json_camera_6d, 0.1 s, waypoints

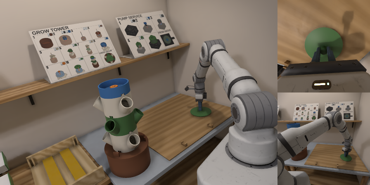R 436 109 1351, 16 92 36, 37 -39 84, 22. Camera 698, -16 -92 -36
{"arm": {"position": [0.436, 0.109, 1.351], "rotation": [-0.917, 0.001, 0.398, 0.366, -0.393, 0.844], "gripper": 0.022}}

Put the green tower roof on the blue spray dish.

{"arm": {"position": [0.430, 0.095, 1.343], "rotation": [-0.917, 0.001, 0.398, 0.365, -0.393, 0.844], "gripper": 0.000}}
